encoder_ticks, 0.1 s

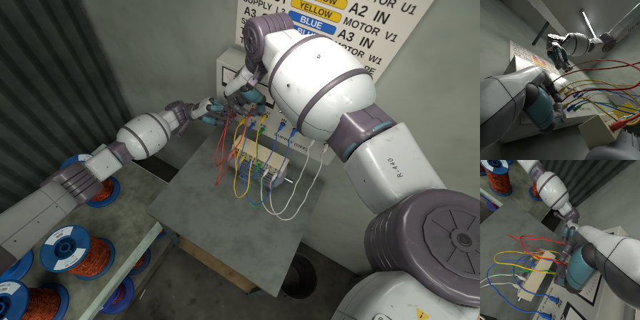R joints 121 15 -97 73 102 -75 -35, 796 60 360, 14 -42 -90, 4 91 -42, 0, tips 24 44 134, 27 70 135, 9 56 79. L joints 64 27 -35 51 -18 75 73, 848 146 231, 26 -95 -17, 0 18 -98, 0, tips 26 -47 131, 28 -67 134, 9 -55 79. Torso joints 505. Base. Camera 335 -115 879, 49 20 -85, 49 -87 8
3428,2221,946,2876,3211,1192,1647,0,24,44,134,27,70,135,9,56,79,2779,2356,1645,2633,1848,2900,2874,0,26,-47,131,28,-67,134,9,-55,79,505,0,0,2048

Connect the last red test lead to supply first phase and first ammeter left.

3428,2222,946,2877,3211,1192,1647,0,25,49,132,28,66,133,9,56,79,2778,2359,1644,2640,1849,2901,2877,0,27,-60,125,30,-55,127,9,-55,80,505,0,0,2048
